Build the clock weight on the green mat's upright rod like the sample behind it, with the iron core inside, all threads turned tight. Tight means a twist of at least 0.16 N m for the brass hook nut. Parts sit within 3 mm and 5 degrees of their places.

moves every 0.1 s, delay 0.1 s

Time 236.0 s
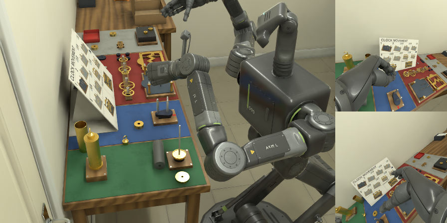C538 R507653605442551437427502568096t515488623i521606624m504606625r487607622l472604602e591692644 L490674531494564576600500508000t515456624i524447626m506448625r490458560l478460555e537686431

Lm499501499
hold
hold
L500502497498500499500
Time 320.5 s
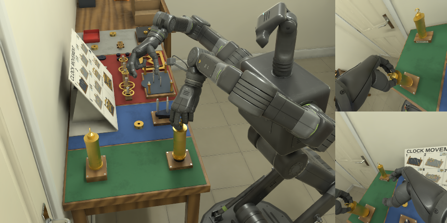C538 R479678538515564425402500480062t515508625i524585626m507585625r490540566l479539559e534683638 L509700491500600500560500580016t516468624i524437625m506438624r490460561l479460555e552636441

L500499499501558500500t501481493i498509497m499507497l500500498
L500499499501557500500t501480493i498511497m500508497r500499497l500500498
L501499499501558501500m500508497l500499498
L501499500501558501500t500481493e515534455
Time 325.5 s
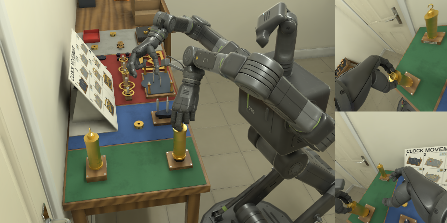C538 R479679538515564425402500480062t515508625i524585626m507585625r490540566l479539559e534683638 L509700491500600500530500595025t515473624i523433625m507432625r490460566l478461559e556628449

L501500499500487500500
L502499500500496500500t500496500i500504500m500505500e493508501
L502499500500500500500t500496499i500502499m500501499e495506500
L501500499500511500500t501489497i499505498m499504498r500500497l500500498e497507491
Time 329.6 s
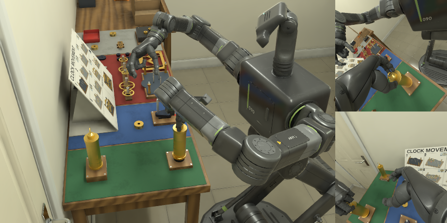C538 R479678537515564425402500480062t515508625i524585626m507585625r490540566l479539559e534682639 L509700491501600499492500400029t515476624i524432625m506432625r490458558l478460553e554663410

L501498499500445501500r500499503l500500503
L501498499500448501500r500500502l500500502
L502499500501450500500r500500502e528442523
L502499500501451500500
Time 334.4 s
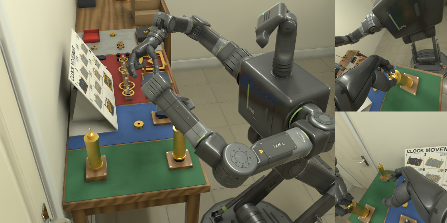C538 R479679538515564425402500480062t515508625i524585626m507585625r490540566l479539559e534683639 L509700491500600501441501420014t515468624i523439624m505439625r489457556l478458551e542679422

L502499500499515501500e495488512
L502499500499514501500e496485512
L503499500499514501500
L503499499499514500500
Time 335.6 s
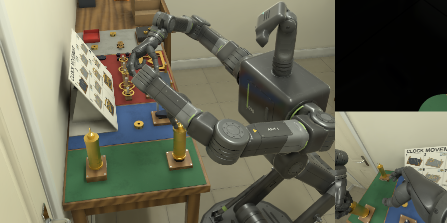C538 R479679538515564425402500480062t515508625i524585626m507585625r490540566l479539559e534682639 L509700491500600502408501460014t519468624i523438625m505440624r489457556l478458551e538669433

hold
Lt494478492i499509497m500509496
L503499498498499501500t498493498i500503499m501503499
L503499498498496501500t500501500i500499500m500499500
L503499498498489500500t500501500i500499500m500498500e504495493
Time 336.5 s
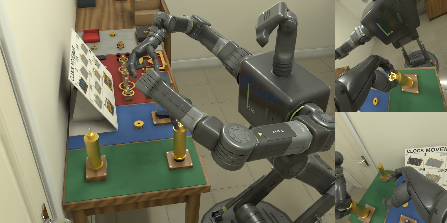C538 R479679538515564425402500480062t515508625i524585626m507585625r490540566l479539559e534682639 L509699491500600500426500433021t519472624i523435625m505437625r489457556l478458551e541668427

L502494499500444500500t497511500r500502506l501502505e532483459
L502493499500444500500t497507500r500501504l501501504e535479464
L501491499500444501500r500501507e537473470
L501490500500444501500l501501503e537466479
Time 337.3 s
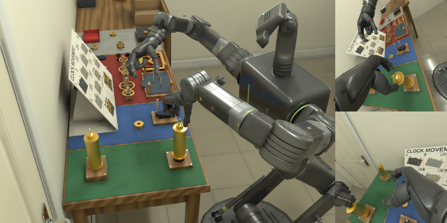C538 R479679538515564425402500480062t515508625i524585626m507585625r490540566l479539559e534683639 L509694491500600500554500416045t515484624i523423626m506423625r490460566l479462558e566648407

L500488499t500502500m500498500l500499501
L500489499t500504500i500497500m500497500
L501488498500500500500t500502500m500498500
L502488497501499500500t500505500i500496500m500496500
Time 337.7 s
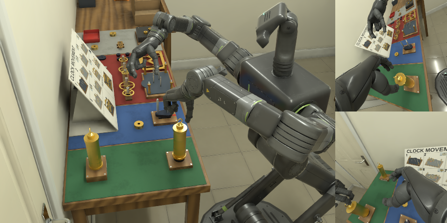C538 R479679538515564425402500480062t515508625i524585626m507585625r490540566l479539559e534683639 L509690491500600501564500423052t515487624i523420626m506419625r490459566l479461559e570642408

L502490494503497499500m500497500
L503495488506493498500
L504500482509489497500t500501500
L506503475513484495500e525510477
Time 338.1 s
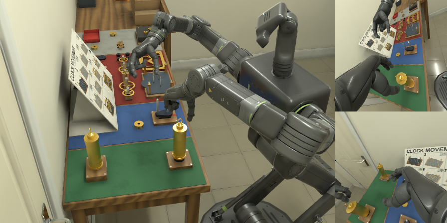C538 R479679538515564425402500480062t515508625i524585626m507585625r490540566l479539559e534683639 L510687488502600505568503427059t515491624i523416626m506416626r490459566l479461560e572642406

L507504470517481494500e531513474
L507505467519478494500
L508506466520477493500
L508506466520477493500
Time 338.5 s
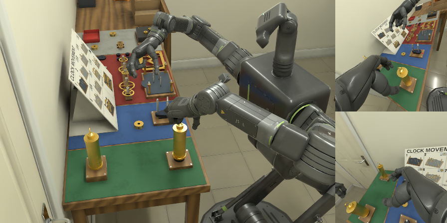C538 R479678538515564425402500480062t515508625i524585626m507585625r490540566l479539559e534683638 L512688478505596528585511449059t515491624i523416626m506416626r490459566l479461560e583647396

L509506466520477493500
L509507466520477493500
L509507466520477493500e542519485
L509507466519477493500
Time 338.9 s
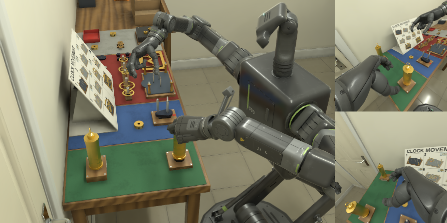C538 R479678538515564425402500480062t515508625i524585626m507585625r490540566l479539559e534683639 L515691466501584554597511480059t515491624i523416626m506416626r490459566l479461560e598656387

L509506468518478493500
L509506472516481494500
L507505477514484495500
L505504482510488497500
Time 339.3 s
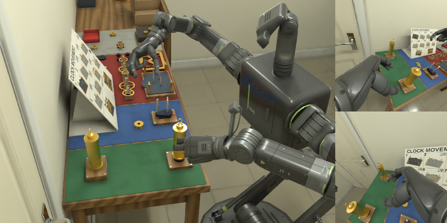C538 R479678538515564425402500480062t515508625i524585626m507585625r490540566l479539559e534683639 L517693455490570571599504510059t515491624i523416626m506416626r490459566l479461560e613664383

L503502488507492498500
hold
L500500498
hold
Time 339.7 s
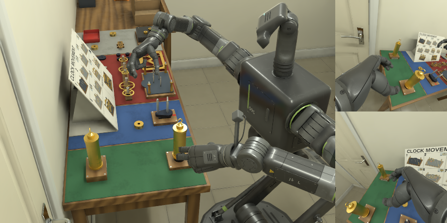C538 R479678538515564425402500480062t515508625i524585626m507585625r490540566l479539559e534683639 L518693451485564575598500519059t515491624i523416626m506416626r490459566l479461560e619668382

hold
hold
hold
L499500500
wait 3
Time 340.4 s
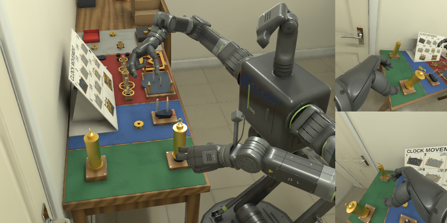C538 R479678538515564425402500480062t515508625i524585626m507585625r490540566l479539559e534683639 L518694452485564575598500519059t515491624i523416626m506416626r490459566l479461560e618668382

L500500499
hold
hold
hold
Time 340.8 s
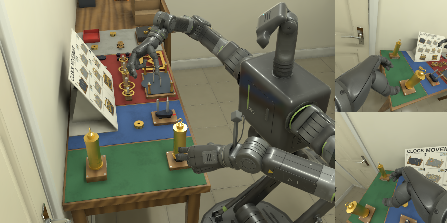C538 R479678538515564425402500480062t515508625i524585626m507585625r490540566l479539559e534683639 L518694451485564575598500519059t515491624i523416626m506416626r490459566l479461560e618668382

hold
hold
hold
hold
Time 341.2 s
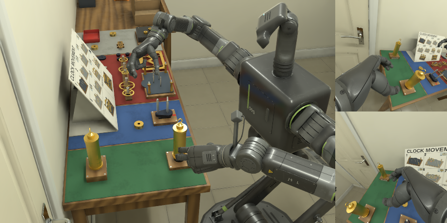C538 R479678538515564425402500480062t515508625i524585626m507585625r490540566l479539559e534683639 L518694451485564575598500519059t515491624i523416626m506416626r490459566l479461560e618668382

done
